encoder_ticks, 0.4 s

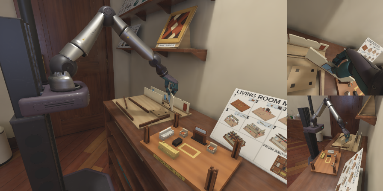R joints -17 45 -32 94 37 13 -8, 646 -86 183, 0 1 -100, 90 -43 0, 1, tips 15 38 124, 23 55 125, 7 54 125, -10 42 56, -22 41 51. Torso joints 695. Base. Camera 71 -766 460, 46 83 -32, 88 -48 2
1857,2562,1679,3116,2471,2194,1953,1,15,38,124,23,55,125,7,54,125,-10,42,56,-22,41,51,695,0,0,2048

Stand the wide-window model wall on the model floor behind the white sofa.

1707,2548,1420,3204,2463,2283,2146,0,17,52,119,23,49,123,5,48,122,-10,42,56,-22,42,51,695,0,0,2048
